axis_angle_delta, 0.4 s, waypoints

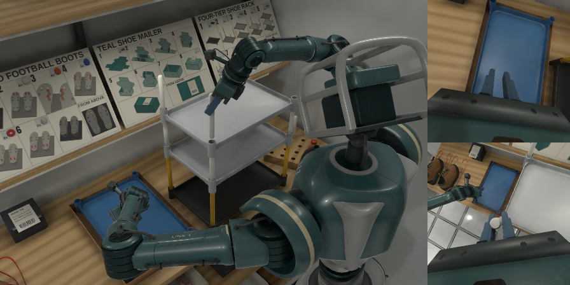R 452 48 535, 41 29 -86, 57 -82 0, 15. L 589 305 158, 54 -2 -84, -3 -100 1, 18. Base. Camera -271 666 1127, 60 -52 -60, -66 -75 -1

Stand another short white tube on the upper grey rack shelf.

right position: -0.3 0.0 -2.3; rotation: 0.68 0.18 -0.71 0.1; gripper: 0.0
left position: 0.0 0.0 0.0
base: 0.0 0.0 0.0
